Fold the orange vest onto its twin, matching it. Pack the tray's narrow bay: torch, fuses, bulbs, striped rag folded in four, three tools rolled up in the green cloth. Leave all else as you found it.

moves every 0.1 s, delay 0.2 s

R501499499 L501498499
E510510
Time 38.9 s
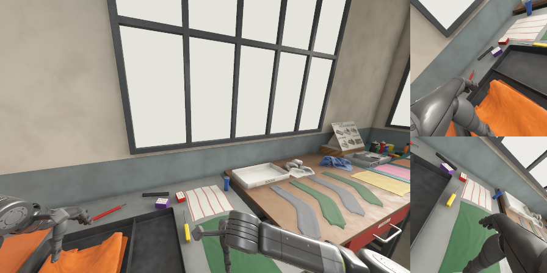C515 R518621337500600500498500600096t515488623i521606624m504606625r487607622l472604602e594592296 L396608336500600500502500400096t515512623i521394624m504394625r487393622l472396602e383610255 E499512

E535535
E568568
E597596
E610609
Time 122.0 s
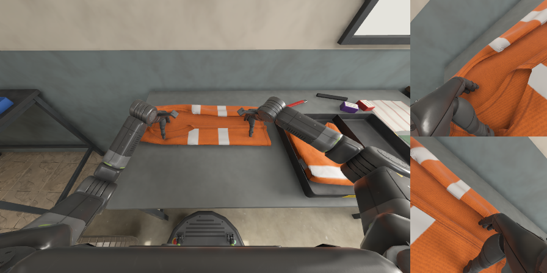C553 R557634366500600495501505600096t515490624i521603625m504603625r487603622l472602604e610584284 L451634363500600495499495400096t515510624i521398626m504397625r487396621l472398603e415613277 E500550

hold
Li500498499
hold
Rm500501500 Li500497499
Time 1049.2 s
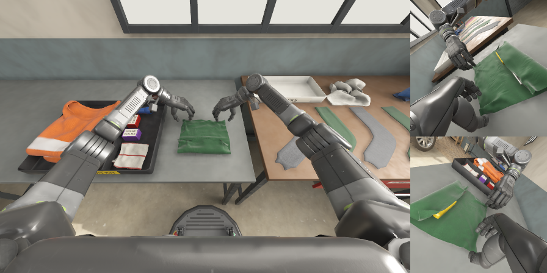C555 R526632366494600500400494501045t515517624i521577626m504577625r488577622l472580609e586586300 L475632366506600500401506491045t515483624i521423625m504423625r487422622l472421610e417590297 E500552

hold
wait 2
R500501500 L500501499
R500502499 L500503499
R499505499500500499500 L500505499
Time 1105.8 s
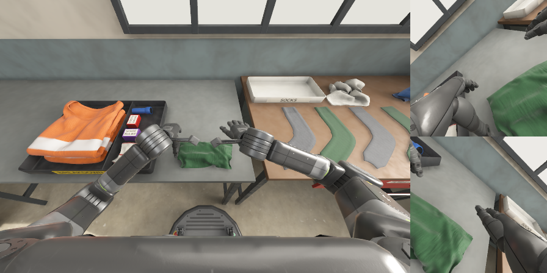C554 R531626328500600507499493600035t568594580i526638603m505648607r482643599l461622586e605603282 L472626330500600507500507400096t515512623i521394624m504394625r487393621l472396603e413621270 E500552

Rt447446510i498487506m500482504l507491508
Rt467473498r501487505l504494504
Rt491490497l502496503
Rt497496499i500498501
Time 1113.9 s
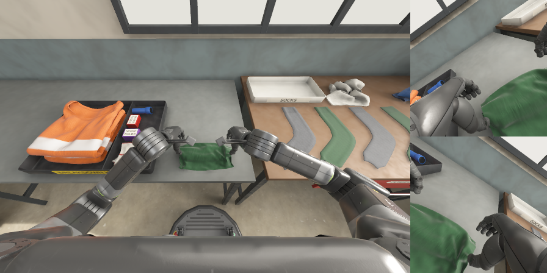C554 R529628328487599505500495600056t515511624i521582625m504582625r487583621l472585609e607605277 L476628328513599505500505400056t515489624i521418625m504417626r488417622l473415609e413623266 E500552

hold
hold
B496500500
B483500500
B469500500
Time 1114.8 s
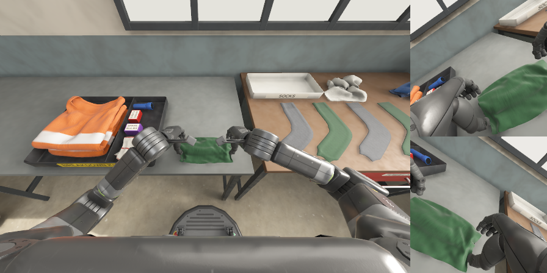C555 R529621321486599505500495600056t515511624i521582625m504582625r487583621l472585609e608598270 L478621321514599505499505400056t515489624i521418625m504417626r488417622l473415609e414616259 E500552

hold
hold
hold
hold
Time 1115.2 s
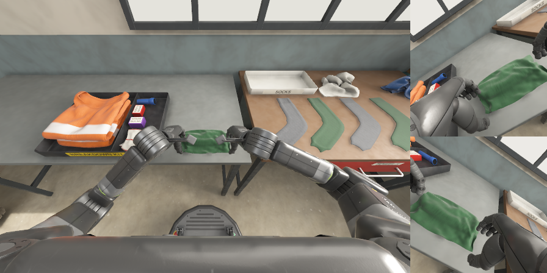C554 R526626330486599505500495600056t515511624i521582625m504582625r487583621l472585609e604603279 L475626330514599505499505400056t515489624i521418625m504417626r488417622l473415609e411621269 E500552

hold
hold
hold
hold
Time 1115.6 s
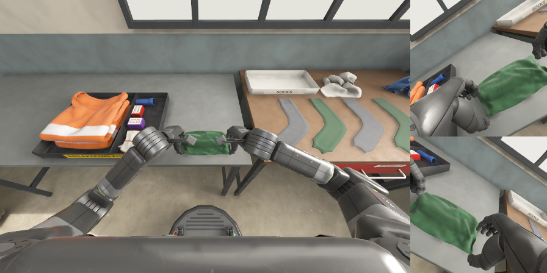C555 R523624322486599505499495600056t515511624i521582625m504582625r487583621l472585609e602601272 L471624322514599505500505400056t515489624i521418625m504417626r488417622l473415609e408619260 E500552

hold
hold
R499501499t500504500i500497500m500497500r500497500l500497500 L500501499t500496500i500503500m500504500r500503500l500502500
R499502499501500499500t500509500i500491500m500491500r500491500l500491500 L500502499501500501500t500491500i500509500m500510500r500509500l500508500
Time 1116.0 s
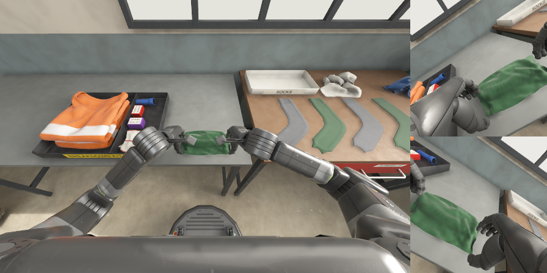C555 R523624323486599505499495600056t515511624i521582625m504582625r487583621l472585609e602601272 L471624323514599505500505400056t515489624i521418625m504417626r488417622l473415609e408619260 E500552

R498505498502500497500t500512500i500488500m500488500r500488500l500488500 L501505498502500503500t500488500i500512500m500512500r500512500l500511500
R498506498502500497500t501506500i500497500m500499500r500494500l500495500 L501506498502500503500t501494499i500503500m500501499r500506500l500506500
R498509498502500497500t502520496i500491499m500496499r500495500l500496500 L501509498502499503500t502480495i499510498m500505498r500505500l500505500
R498511499502500496500t500501500i500497500m500497500 L501511498502499503500t500498500i500503500m500503500l500502500
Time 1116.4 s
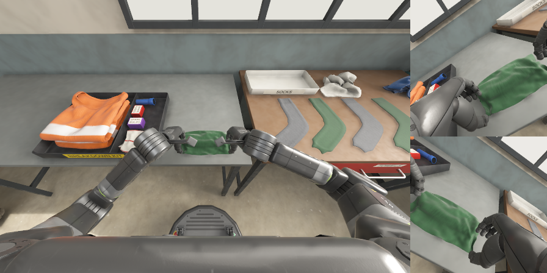C555 R522625322488599507499493600036t515521624i521572625m504572625r487573621l472575609e601602272 L471625322511599506500507400036t515479625i521428625m504428626r488427622l473425609e408619259 E500552

R498512499t500508498i500494499m500496499 L501512499502499503500t500494499i500505500m500504500l500502500
R499512499501501497500t502520493i500487497m500492498 L500511499501500502500t502480493i500512497m500508498
R500511499t499496501i500501501m500499501 L500511500500500502500t500498500i500501500m500501500
R500511500500500498500 L500511500t499511503i500495501m500498501
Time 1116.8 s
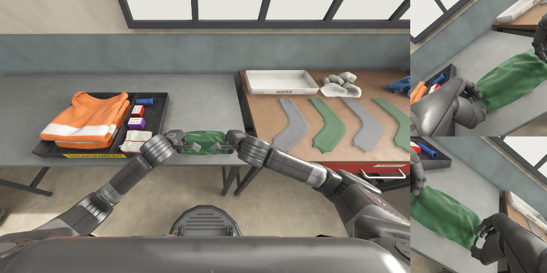C555 R522630322493599509499491600022t516531623i521566624m504570624r487570621l472572609e599604271 L472630322507599509501509400023t516470623i521433625m504431625r488430622l473427609e408620257 E500552

R500510500m500503501 L500510500500500501500
R499508501t500494501i500503500 L500509500
R499506500 L500507501
R500505500 L500505501
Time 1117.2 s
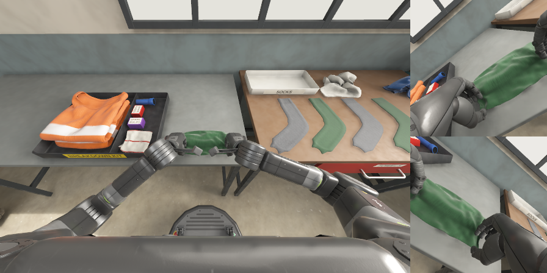C555 R522634322495599509499491600028t515526624i521568626m504569625r487570621l472572609e599605269 L472634322506599509500509400028t515474624i521432625m504431625r488430622l473428610e408621255 E500552

hold
hold
hold
hold
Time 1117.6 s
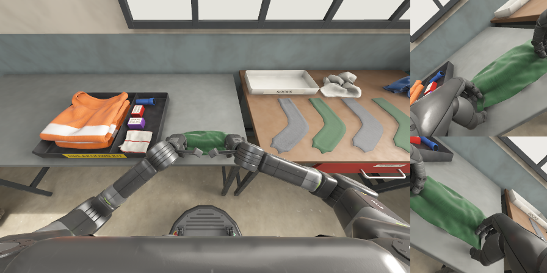C555 R522636322495599509499491600030t515525624i521569625m504569625r487570621l472572609e599606269 L472636322506599509500509400030t515475624i521431625m504431625r488430622l473428610e408621254 E500552

R500501500 L500500500
R500502500 L500502500
R499503500 L500504500
R499503501 L500504500
R499504501 L500504500
R500503501
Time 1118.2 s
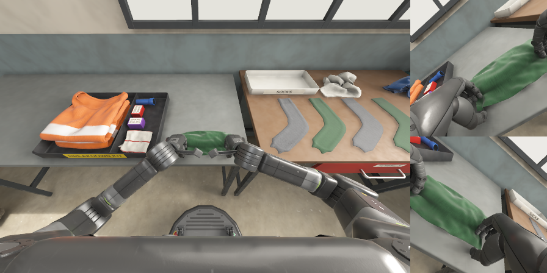C555 R522637322495599509499491600030t515525624i521569625m504569625r487570621l472572609e599606269 L472637322506599509500509400030t515475624i521431625m504431625r488430622l473428610e407621254 E500552

hold
L499504501
hold
Lt501502500
Rt502499501
Lt500502501
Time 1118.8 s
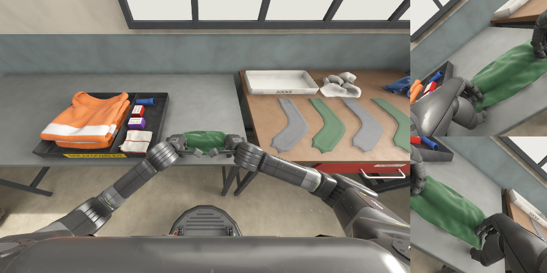C554 R522637323494599509499491600030t514525624i521569625m504569625r487570621l472572609e599606269 L472637323506599509500509400029t515475624i521431625m504431625r488430622l473428610e407621254 E500552

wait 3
Rt501505500i500495500m500495500r500495500l500495500 L500503500t500496500i500504500m500505500r500505500l500504500
R500503500t500506500 Lt500495500
R500502500i500495500m500495500r500495500l500495500 L500502501t500495500i500504500m500505500r500506500l500505500
Rt500506500i500495500m500495500r500495500l501494500 Lt500495500i500504500m500505500r500505500l500505500
Rt500506500i500495500m500495500r500495500l501494500 Lt500495500i500504500m500505500r500505500l500505500
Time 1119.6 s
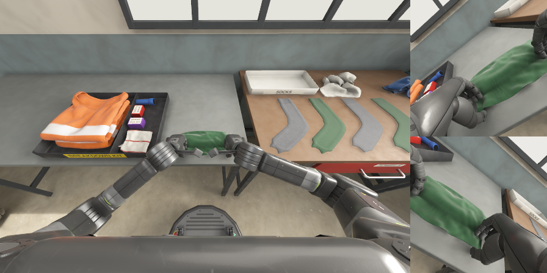C554 R522637323494599509499491600024t515526625i521566625m504566625r487566622l472569609e599606269 L472637322506599509500509400024t515474625i521434625m504434625r488434622l473431610e407621254 E500552

R500501501t500506500i500495500m500495500r500495500l500494500 L499501501t500495500i500504500m500505500r500506500l500506500
Rt500507499i500495500m500495500r500495500l500495500 Lt500495500i500504500m500505500r500506500l500506500
Rt500507499i500494500m500495500r500495500l500495500 L499502501t500494500i500504500m500505500r500506500l500506500
R500501501t500506500i500494500m500495500r500495500l500494500 Lt499494500i500504500m500505500r500506500l500506500
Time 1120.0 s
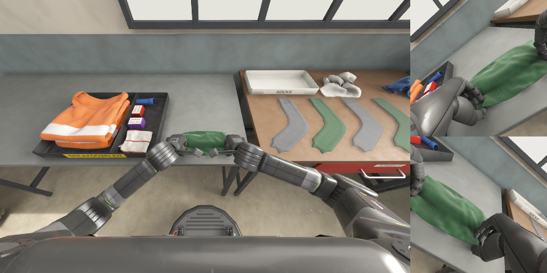C555 R522637322495599509499491600012t515532625i521560626m504560625r487560622l473561609e599606269 L472637322506599509500509400014t515469625i521439625m504440625r487441622l473437610e407621254 E500552

R500501501i500494500m500495500r500495500l500494500 Lt499494500i500504501m500506500r500506500l500506500
Rt500505500i500494499m500495500r500495500l500494500 Lt499493499i500505500m500506500r500506500l500506500
R500502501t500507500i500493499m500495500r500495500l500495500 Lt500492499i500507499m500506499r500505499l500506499
Rm500495500r500495500 Lt500493500i500507499m500505500
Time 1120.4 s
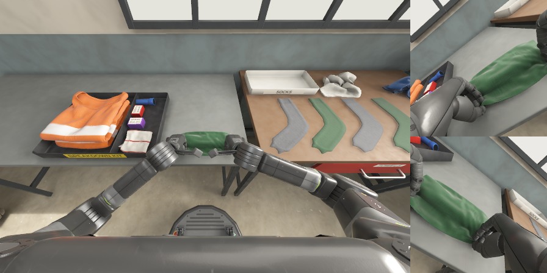C555 R522637323495599509499491600000t515539625i521553626m504553625r487554622l472554610e599606269 L472637322506599509500509400003t515463625i521443626m504447626r487448622l472445610e407621254 E500552

R500502500i500498500m500499500 Lt500494500i500506499
Rt502524491i498488495m501492496 Lt500497498m500502499
R500502500t504540480i497479490m501488494 Lt502476491i498515494m501507496
Rt507549469i497472485m502485492 Lt504459480i497523489m501511493
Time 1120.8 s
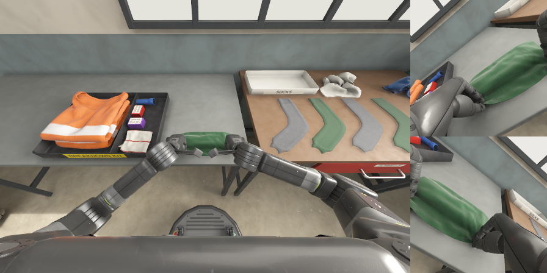C554 R522637323495599509499491600000t515541626i521550625m504550626r487547622l472549610e599606269 L472637323506599509500509400000t515460626i522446627m504451627r487453621l472451609e407621254 E500552

Ri497471484 L500502500t507448469i497529485m502515491
Rt508545471
Ri496473485
hold
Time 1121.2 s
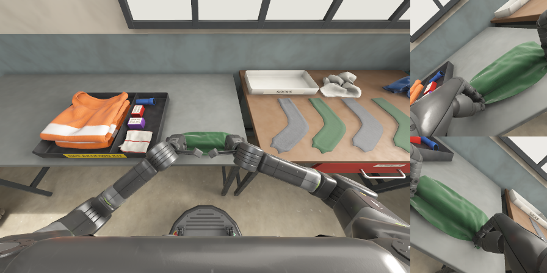C555 R522637323495599509499491600000t513548624i522549625m503547625r487547622l472549610e599606269 L472637323506599509500509400000t516458626i522447627m507451626r487453621l472451609e407621254 E500552

R501502500 Li496531484
L499502500
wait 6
L499503500
hold
L499502500
hold
hold
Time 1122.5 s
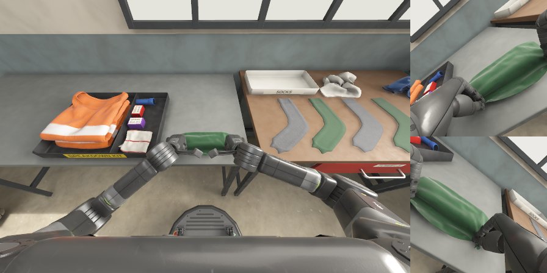C555 R522637323495599509499491600000t513551623i522549625m503546625r487547622l472549610e599606269 L472637323506599509500509400000t516456625i522446627m504454625r487453621l472451609e407621254 E500552

R500502500
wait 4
R501501500 L499501499
R501499499 L499500499
R501497499499500500500t508538474 L499498499499500500500
R500495499 L499496499498500500500
R500493499498500500500 L500493499
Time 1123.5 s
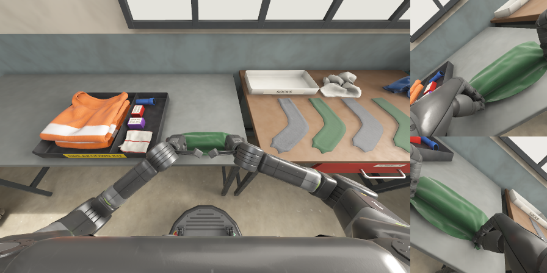C555 R522637322495600508499491600000t513553622i522549625m503545624r487547622l472549610e599606269 L472637322506599509500509400000t516456625i522446627m504454625r487453621l472451609e407621254 E500552

R500492498498500501500 L500491498499500500500
R500491498498501501500 L500491497498500500500
R501491498 L499491498
R500491498498500500500 L499491498498500499500
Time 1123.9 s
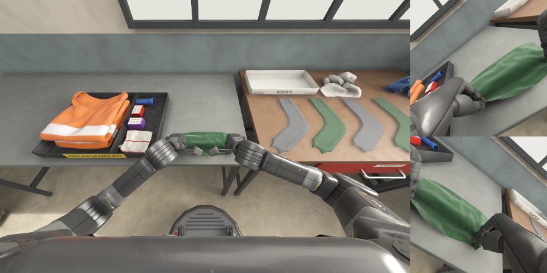C555 R522634322494600507499493600000t513553622i522549625m503545624r487547622l472549610e599606269 L472634321506600507500507400000t516456625i523446627m504456624r487453621l472451609e408621255 E500552

R501491498t502493502i499499499m501504501r500502500 L499491498
R500492498t502490502i499501500m501505501r500504500l501504500 L500492498498499500500
R500493499499500501500 L500493498
R500495499t500495500i499496499 L500495499499500500500
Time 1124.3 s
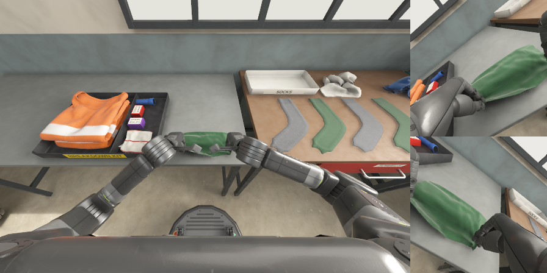C555 R522631321494600504500495600000t514551623i522553626m504546624r487549622l472550610e599605271 L471631320506600504501504400000t516456625i523445627m504456624r487453621l472451609e409621257 E500552

R500496499499500500500t500504497i499492497m500501500 L499497499
Rt500501498i500493498m499502501
Rt499496500i500497499m499504501
Rt499495501i499498500m499504502 L500499500
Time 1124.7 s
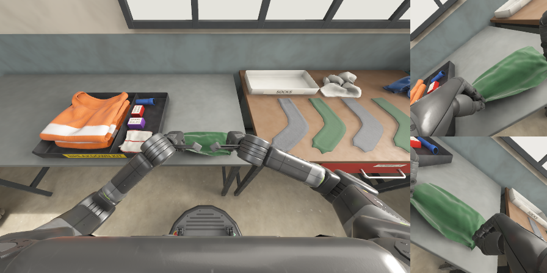C555 R522629320493600503500497600000t515550621i523552626m504546624r487551622l473553610e598604271 L471629320506600503501503400000t516456625i523445627m504456624r487453621l472451609e409620258 E500552

Rt499495501i499499500
Rt498496500
Ri500499500
Rt498494500i501501500m499506502r500502500l499501500
Rt498486502i501508502m498512503r500508500l499506500
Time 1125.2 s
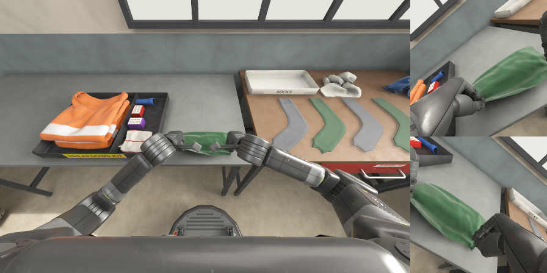C555 R522629320493600503500497600000t514548621i523552626m504546623r487551622l473553610e598604271 L471629320506600503501503400000t516456625i523445627m504456624r487453621l472451609e409620258 E500552

Rt497477502i502515502m498517503r500515500l499513500
Rt498479502i499515500m500516501r501510499l500511500
Rt500488501i499511499m500512500r500509500l500508500
Rt501496501i499506498m501507500r500505500l501506500
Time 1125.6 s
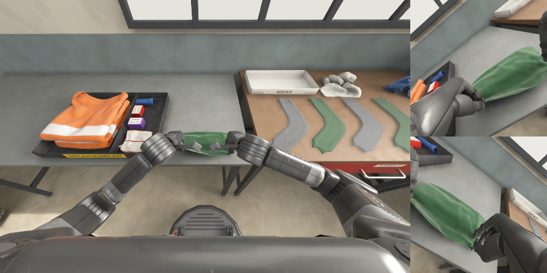C555 R522629320493600503500497600008t513535622i525560628m502557626r487559622l472560610e598604271 L471629320506600503501503400000t516456625i523445627m504456624r487453621l472451609e409620258 E500552

Rt502500501i499502499
Ri498499499
hold
Rm501499499
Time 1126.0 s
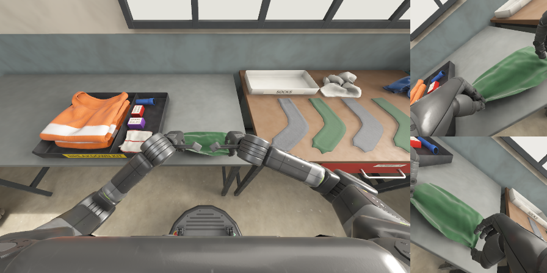C555 R522629320493600503500497600030t514524623i522569626m503569626r487568621l473570610e598604271 L471629320506600503501503400000t516456625i523445627m504456624r487453621l472451609e409620258 E500552

hold
Rt501501501
Ri499499499
hold
R499499499501500501500
R498499498502500501500
R497500497503500501500
